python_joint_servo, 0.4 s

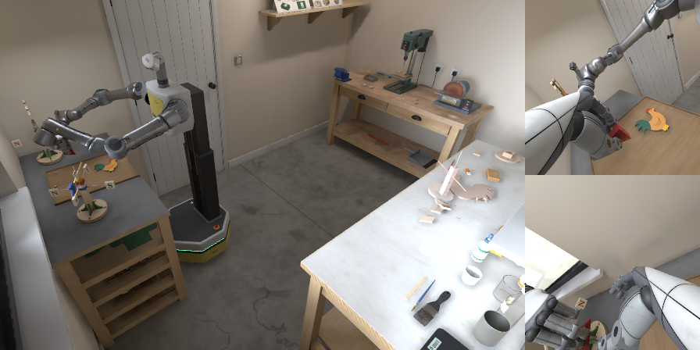R joints 41 66 -42 111 86 -32 88, 677 -182 1140, -3 96 -27, 92 -8 -39, 76, tips 11 5 134, 26 96 135, 7 97 136, -11 43 71. L joints 74 17 -36 65 103 -90 -49, 651 -86 1138, -20 -15 -97, 33 92 -21, 7, tips 17 -39 134, 26 -62 135, 7 -62 135, -11 -47 60. Torso joints 823. Base. Camera 796 1778 2081, -53 -61 -59, -76 65 0
right.servo_j([0.722, 1.147, -0.726, 1.944, 1.499, -0.556, 1.537])
right.gripper.move(0.076)
right.move_thumb(0.011, 0.005, 0.134)
right.move_index(0.026, 0.096, 0.135)
right.move_middle(0.007, 0.097, 0.136)
right.move_ring(-0.011, 0.043, 0.071)
left.servo_j([1.285, 0.294, -0.636, 1.141, 1.803, -1.575, -0.853])
left.gripper.move(0.007)
left.move_thumb(0.017, -0.039, 0.134)
left.move_index(0.026, -0.062, 0.135)
left.move_middle(0.007, -0.062, 0.135)
left.move_ring(-0.011, -0.047, 0.060)
torso.move(0.823)
base.move(0.000, 0.000, 0.000)

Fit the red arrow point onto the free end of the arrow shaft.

right.servo_j([0.716, 1.176, -0.703, 1.940, 1.568, -0.568, 1.484])
right.gripper.move(0.075)
right.move_middle(0.007, 0.098, 0.135)
left.servo_j([1.327, 0.311, -0.665, 1.150, 1.858, -1.788, -1.239])
left.gripper.move(0.000)
left.move_thumb(0.016, -0.056, 0.128)
left.move_index(0.024, -0.054, 0.132)
left.move_middle(0.006, -0.054, 0.131)
torso.move(0.822)
